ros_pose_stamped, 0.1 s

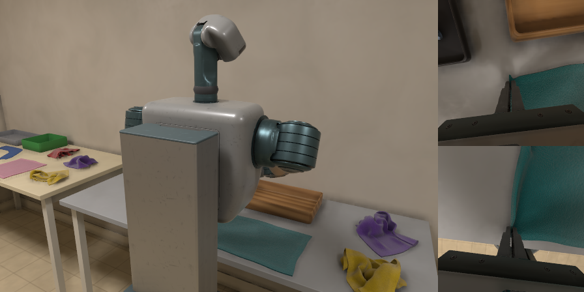R 295 198 815, 1 -9 -100, 2 -100 9, 5. L 529 193 816, 0 -9 -100, -3 -100 9, 4. Base. Camera -666 -417 1532, 85 45 -28, 47 -88 1
right_pose: {position: {x: 0.2945, y: 0.1983, z: 0.8151}, orientation: {x: 0.999, y: 0.011, z: 0.005, w: 0.043}}
right_gripper: {position: 0.0049}
left_pose: {position: {x: 0.5289, y: 0.1925, z: 0.8160}, orientation: {x: 0.999, y: -0.015, z: 0.000, w: 0.044}}
left_gripper: {position: 0.0038}
base: {forward: 0.0000, left: 0.0000, turn_left: 0.000}

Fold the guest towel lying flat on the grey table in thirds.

right_pose: {position: {x: 0.2937, y: 0.1948, z: 0.8172}, orientation: {x: 0.999, y: 0.011, z: 0.002, w: 0.042}}
right_gripper: {position: 0.0043}
left_pose: {position: {x: 0.5290, y: 0.1901, z: 0.8178}, orientation: {x: 0.999, y: -0.016, z: 0.002, w: 0.042}}
left_gripper: {position: 0.0000}
base: {forward: -0.0001, left: 0.0002, turn_left: 0.000}
